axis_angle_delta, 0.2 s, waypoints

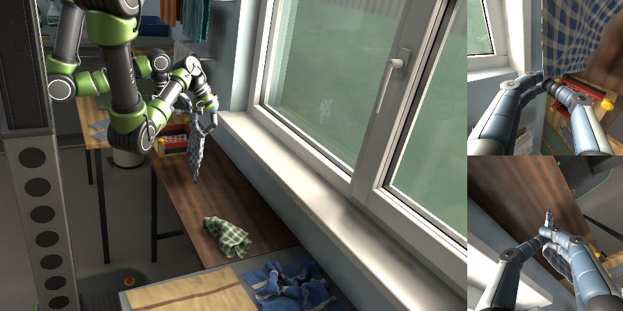R 418 32 247, 0 0 -100, -86 51 0, 0, tips 0 -2 144, 12 -1 144, -12 8 147. L 419 221 257, 74 0 -68, -68 1 -74, 0, tips 0 4 144, 12 -3 146, -12 -4 146. Base. Camera -38 -1076 822, 41 77 -48, 90 -42 10

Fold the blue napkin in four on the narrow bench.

right position: 0.0 0.0 0.0; gripper: 0.0; thumb: 0.0 2.8 -2.0; index: 0.0 -2.0 -1.2; middle: 0.0 -2.7 -1.5
left position: 0.0 0.0 0.0; gripper: 0.0; thumb: 0.0 -2.9 -2.0; index: 0.0 2.4 -1.5; middle: 0.0 2.5 -1.4
base: 0.0 0.0 0.0
